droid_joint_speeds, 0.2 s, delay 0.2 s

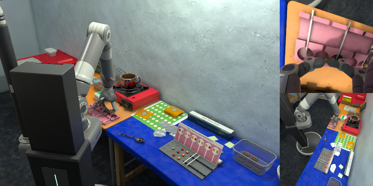R joints 13 41 14 112 -21 30 -64, 565 7 30, 3 6 -100, 43 90 7, 6, tips 0 -16 158, 30 114 166, 0 13 160, -30 113 166. Torso joints 631. Base. Camera -798 -481 917, 87 17 -46, 18 -98 -1

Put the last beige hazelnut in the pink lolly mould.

[0.00, 0.00, 0.00, 0.00, 0.00, 0.00, 0.00, 0.98, 0.000, -0.005, 0.004, 0.000, 0.000, 0.000, 0.000, 0.009, 0.006, 0.000, 0.000, 0.000, 0.000, 0.000, 0.000, 0.00]
